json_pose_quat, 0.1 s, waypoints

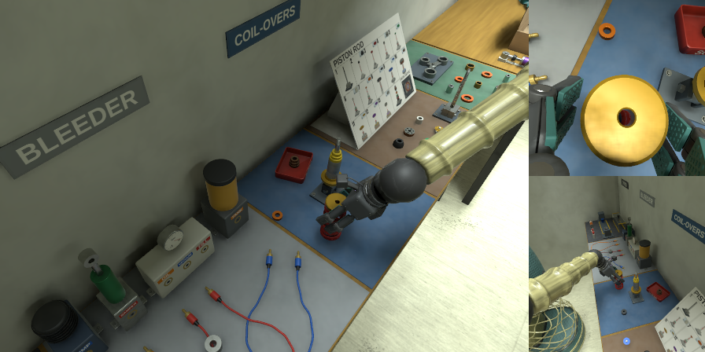R 684 -128 88, 51 8 -86, 15 -99 0, 79. Camera 429 372 818, 48 -47 -74, -71 -70 -1
{"arm": {"position": [0.684, -0.128, 0.088], "rotation": [0.019, -0.961, -0.073, -0.265], "gripper": 0.079}}

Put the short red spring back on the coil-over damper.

{"arm": {"position": [0.684, -0.128, 0.079], "rotation": [0.021, -0.961, -0.073, -0.265], "gripper": 0.080}}
